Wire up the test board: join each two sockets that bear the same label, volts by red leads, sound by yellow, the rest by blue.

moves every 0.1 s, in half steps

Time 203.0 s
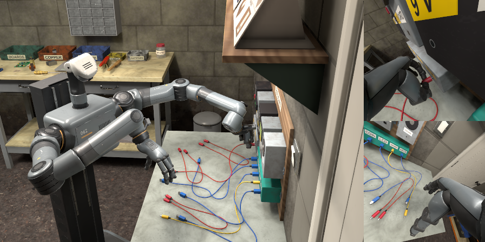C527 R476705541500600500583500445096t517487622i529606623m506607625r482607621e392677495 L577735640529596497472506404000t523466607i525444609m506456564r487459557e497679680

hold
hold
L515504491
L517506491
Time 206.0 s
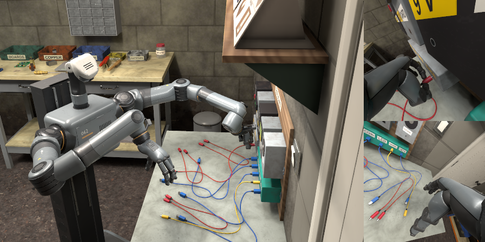C527 R477706540500600500583500444096t517487622i529606623m506607625r482607621e392677495 L576736639530595497477505403004t522469607i525440610m506456564r487459557e497679680

L484502505494484498500
R500500502 L484500503494484498500t498499500i500498499m500500504r500501503
L484500501494486498500t497499500i500498500m500500506r500501505
L490500499m500500508r500501506
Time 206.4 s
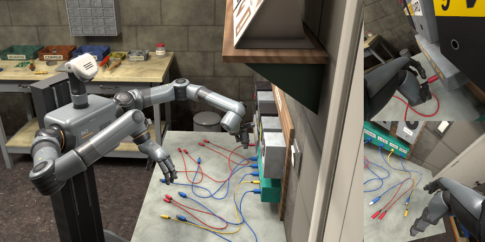C527 R477706541500600500583500444096t517487622i529606623m506607625r482607621e392677495 L573736640533594496488500401005t520469607i525439609m506456567r487460560e496679682

R498500500 Lt498500501m500500506r500500506
L500500498m500500505
R498500498 L500500496r500500503
Lt499500500
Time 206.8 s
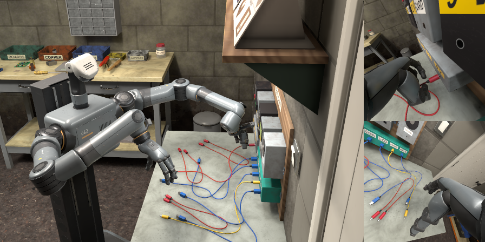C527 R477706541500600500583500445096t517487622i529606623m506607625r482607621e392677495 L572736640533594496489500401005t518469608i525438609m506457574r487460566e496680682

Lt500497500i500503500
Lt500495500i500505500
Li500505500
Lt499497500i499505500
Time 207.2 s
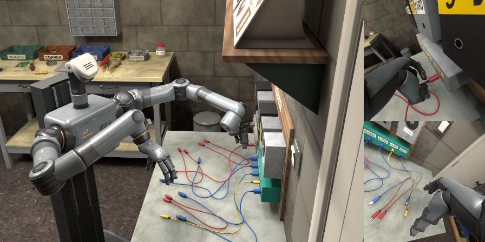C527 R477706541500600500583500445096t517487622i529606623m506607625r482607621e392677495 L572736640533594496489500401000t518465608i525442609m506457575r487460567e496680681

Lt499498500i499505500
Lt500497500i500505500
Lt500496500i499505500
Lt500496500i500501500
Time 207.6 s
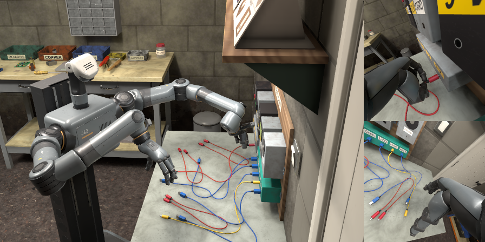C527 R477706540500600500583500445096t517487622i529606623m506607625r482607621e392677495 L572736640533594496489500401000t517463608i524447610m506457575r487460567e496680681

Lt500495499i500500499
Lt500494499
Lt500494499
Lt500499499
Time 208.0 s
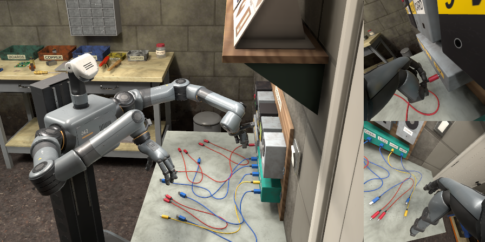C527 R477706540500600500583500445096t517487622i529606623m506607625r482607621e392677495 L572736640533594496489500401000t517460609i525445610m506457575r487460567e496680681

Lt501496497i500506497m500500499r500500499
Lm500500498r500500498
Lt501495497
L502500500m500500498r500500498
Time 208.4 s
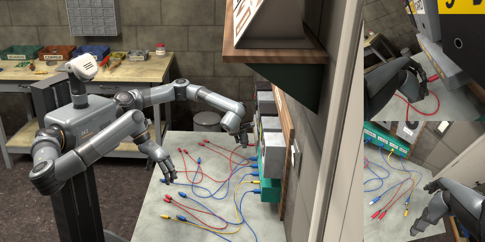C527 R477706541500600500583500445096t517487622i529606623m506607625r482607621e392677495 L572736640533594496489500401000t517460608i524447609m506457573r487460565e496680681

L504500498
L506500498
L510498497
L512498497i500505497
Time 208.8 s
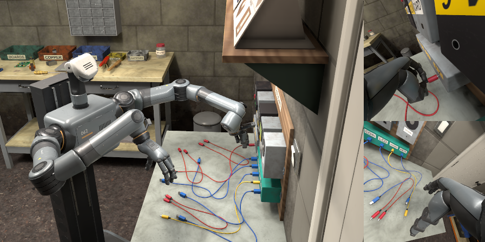C527 R477706541500600500583500445096t517487622i529606623m506607625r482607621e392677495 L573736640532595497489500401000t516460608i524447609m506456572r487460564e496680681

L514498495t502494497i500506497m500500499r500499499
L516498495
L518498495t503493496i499507496m500500499
Lm500500499r500500499
